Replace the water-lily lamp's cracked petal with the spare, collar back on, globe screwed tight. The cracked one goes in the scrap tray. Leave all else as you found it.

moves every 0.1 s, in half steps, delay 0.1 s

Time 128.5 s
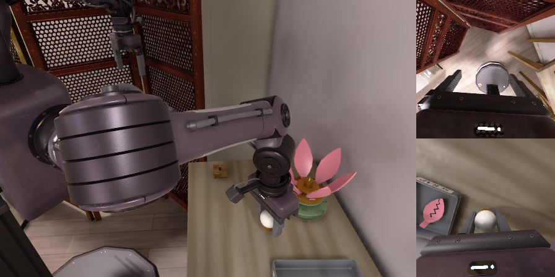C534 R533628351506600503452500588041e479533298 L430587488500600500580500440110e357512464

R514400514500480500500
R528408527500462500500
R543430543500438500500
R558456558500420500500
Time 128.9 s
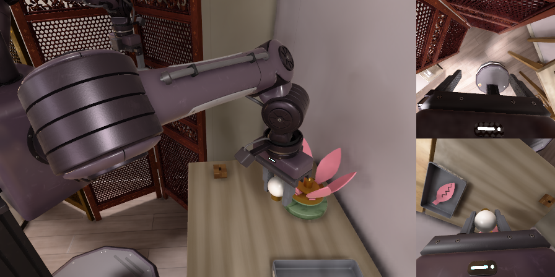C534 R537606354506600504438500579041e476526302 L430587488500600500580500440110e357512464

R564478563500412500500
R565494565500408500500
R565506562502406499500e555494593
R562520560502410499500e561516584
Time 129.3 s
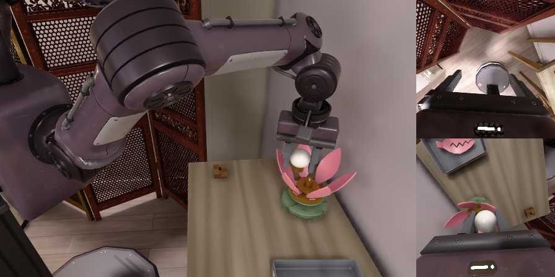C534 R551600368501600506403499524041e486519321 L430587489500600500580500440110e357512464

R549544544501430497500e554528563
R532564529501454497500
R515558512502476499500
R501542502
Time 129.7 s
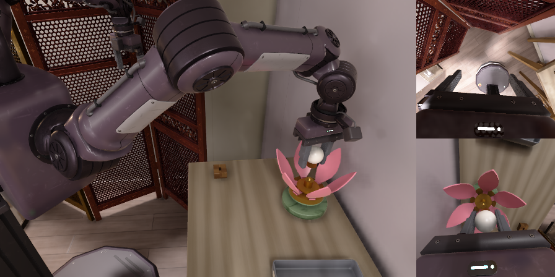C534 R562609379498600506404500471041e497523335 L430587489500600500580500440110e357512464

R496520498
hold
hold
hold
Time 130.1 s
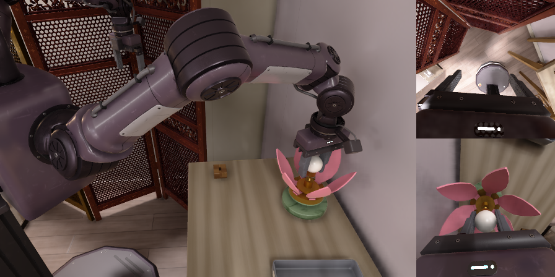C534 R563615379497600507405500467041e499526335 L430587488500600500580500440110e356512464

R499506498
R499512498499500498500
R497510499
R496504501
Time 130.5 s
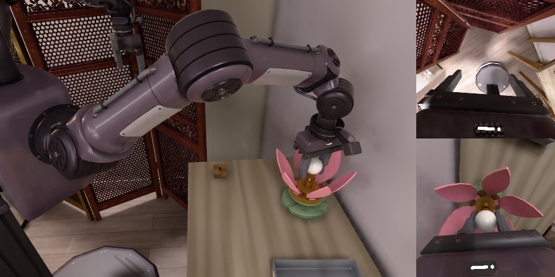C534 R563617379498600507405500468041e500526335 L430587488500600500580500440110e357512464

R497502499
R497502499
R497502499
R497504499
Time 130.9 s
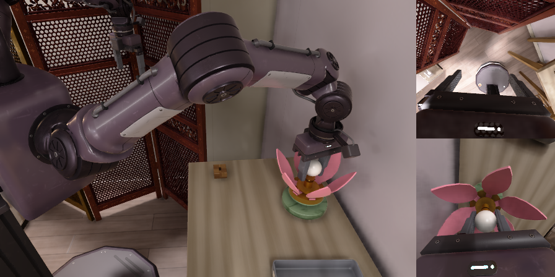C534 R563618379498600506405500467041e500527335 L430587488500600500580500440110e357512464

R497504499
R497504499
R497502499
hold
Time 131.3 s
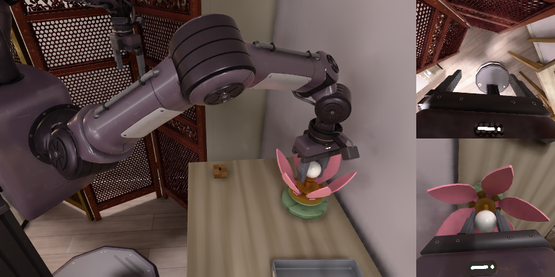C534 R563620379498600506405500468041e501527335 L430587488500600500580500440110e357512464

hold
R499502498500544500500
R499502498500590500500
R499502498502606499500
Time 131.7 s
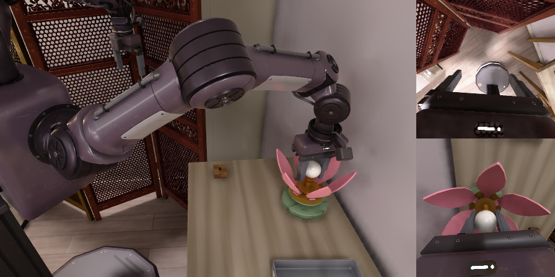C534 R563620379499600507400500490041e501528334 L430587489500600500580500440110e357512464

R499502498502606499500
R499502498500604500500
R499502498500606500500
R499502498500606500500
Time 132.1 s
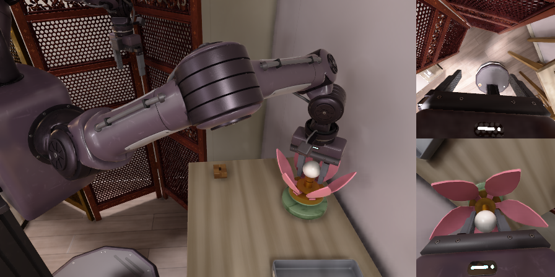C534 R563620379505600505424500565041e503533329 L430587488500600500580500440110e357512464

R498502497500606500500e508506509
R498502497500606500500e502492518
R498502497500606500500e503492522
R498502497500606500500e504494524
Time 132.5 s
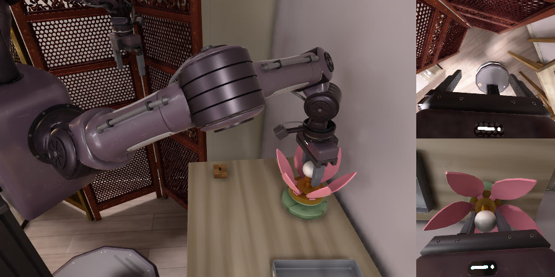C534 R564620379507600500494500600041e504534329 L430587488500600500580500440110e357512464

R496502498500606500500e503492527
R496502498500606500500e503492529
R496502498500604500500e503492529
R496504498500606500500e504494528
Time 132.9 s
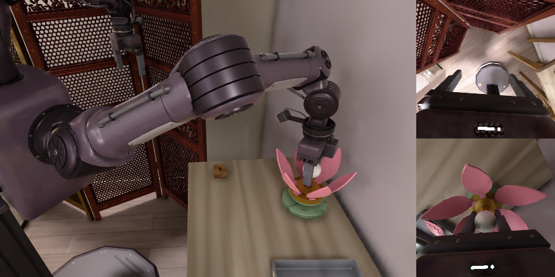C534 R564620378505600495568500573041e504533334 L430587488500600500580500440110e357512464

R496504498500606500500
R496504498500606500500e506502523
R496504498500604500500e503498522
R496504501500606500500e505502518
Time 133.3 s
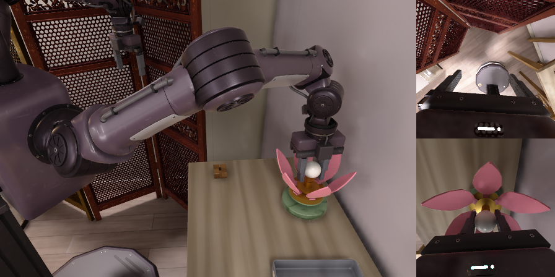C534 R563620378500600493600500501041e505532338 L430587488500600500580500440110e357512464

R496504501500606500500e506506513
R496504501500606500500e506506508
R496504501500606500500e503506505
R497504499500604500500e501504502
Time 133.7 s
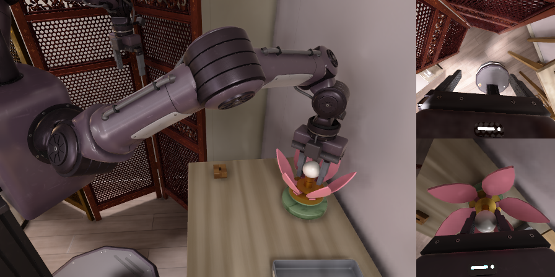C534 R563620378495600495570500428041e505532340 L430587488500600500580500440110e357512464

R498504501500604500500
R498502501500606500500e506512487
R498502501500602500500
R498500501500584500500e504514485
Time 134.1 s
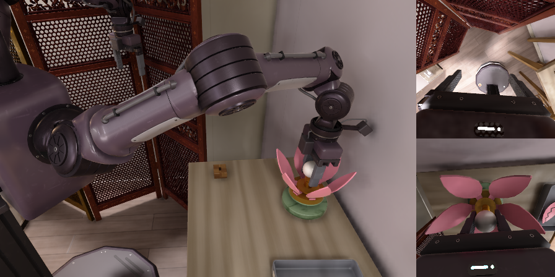C534 R563620379493600500498500400041e506533338 L430587488500600500580500440110e357512464

R498498501500560500510
R497498499500532500509
hold
hold
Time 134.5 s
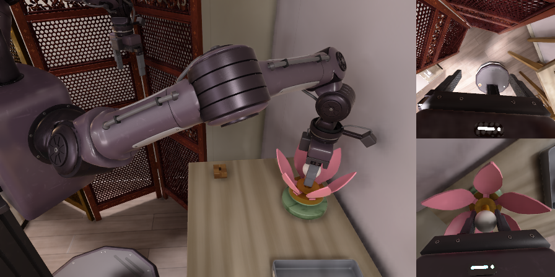C534 R563620379494600503461500408041e506536334 L430587488500600500580500440110e357512464

hold
R497498499
hold
hold
R496498498500454500500
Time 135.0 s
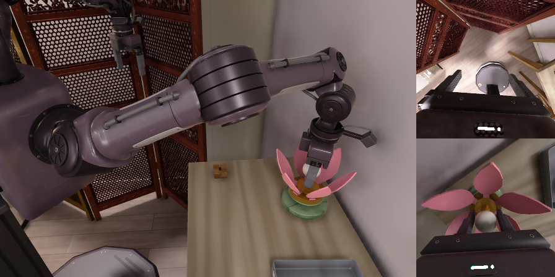C534 R563620379493600502461500408050e506536335 L430587488500600500580500440110e357512464

R496498498500408500500
R497498499500394500500
R498498497500394500500
R498498497502392499500e484470530
